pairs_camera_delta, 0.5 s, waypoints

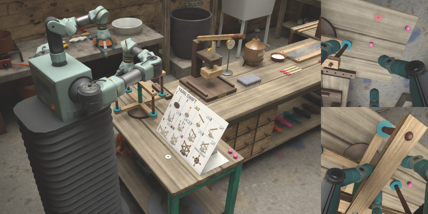R -197 -133 1921, -10 84 54, -53 -50 68, 57, tips 0 -12 145, 39 30 146, -39 29 147. L -349 -348 2060, 0 83 56, -97 -14 21, 82, tips 0 15 147, 56 -33 147, -57 -33 146. Base. Camera 1959, -1 -83 -56

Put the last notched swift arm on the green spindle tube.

R: position x=-1 y=+5 z=+3 rotation rx=-0.6 ry=+0.7 rz=-0.1 grip=-15 thumb thumb_x=+0 thumb_y=+10 thumb_z=-5 index index_x=-1 index_y=-8 index_z=+0 middle middle_x=+1 middle_y=-7 middle_z=+0 | L: position x=+0 y=+0 z=+0 grip=+1 thumb thumb_x=+0 thumb_y=+1 thumb_z=+1 index index_x=+0 index_y=-1 index_z=+1 middle middle_x=+0 middle_y=+0 middle_z=+0 | base forward=+0 left=+0 turn_left=+0.0
